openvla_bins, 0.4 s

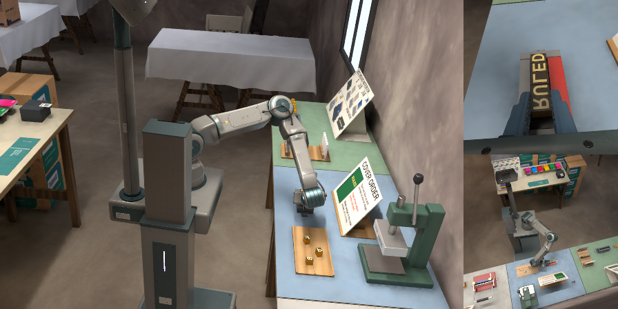R 297 182 1845, 2 12 99, 100 8 -3, 23. Base. Camera 1107, 6 -86 -50

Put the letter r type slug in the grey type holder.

128 129 128 126 128 128 88 128 128 128
